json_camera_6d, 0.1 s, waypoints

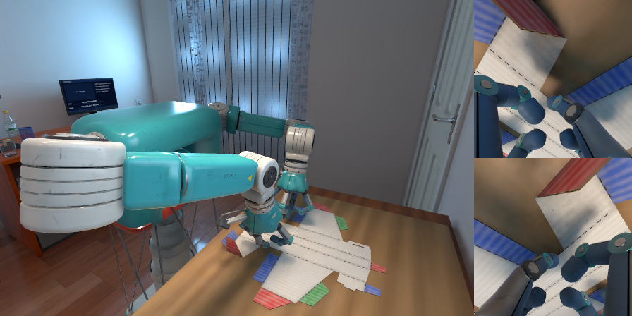R 71 202 581, 17 83 54, 50 -54 68, 6, tips 0 0 124, 19 0 91, 0 19 91, -19 0 91. L 143 162 684, -12 98 13, 52 -5 85, 6, tips 0 0 124, 19 0 91, 0 -19 91, -19 0 91. Base. Camera 1220, -3 -94 -34
{"right": {"position": [0.071, 0.202, 0.581], "rotation": [-0.850, -0.153, 0.505, 0.499, -0.542, 0.676], "gripper": 0.006, "thumb": [0.000, 0.000, 0.124], "index": [0.019, 0.000, 0.091], "middle": [0.000, 0.019, 0.091], "ring": [-0.019, 0.000, 0.091]}, "left": {"position": [0.143, 0.162, 0.684], "rotation": [-0.847, -0.172, 0.503, 0.517, -0.053, 0.854], "gripper": 0.006, "thumb": [0.000, 0.000, 0.124], "index": [0.019, 0.000, 0.091], "middle": [0.000, -0.019, 0.091], "ring": [-0.019, 0.000, 0.091]}, "base": [0.000, 0.000, 0.000]}

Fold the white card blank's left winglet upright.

{"right": {"position": [0.069, 0.211, 0.584], "rotation": [-0.850, -0.148, 0.506, 0.497, -0.548, 0.673], "gripper": 0.008, "thumb": [0.000, -0.001, 0.124], "index": [0.020, 0.000, 0.091], "middle": [0.000, 0.020, 0.091], "ring": [-0.020, 0.000, 0.091]}, "left": {"position": [0.139, 0.169, 0.689], "rotation": [-0.847, -0.179, 0.501, 0.515, -0.043, 0.856], "gripper": 0.006, "thumb": [0.000, 0.000, 0.124], "index": [0.019, 0.000, 0.091], "middle": [0.000, -0.019, 0.091], "ring": [-0.019, 0.000, 0.091]}, "base": [0.000, 0.000, 0.000]}
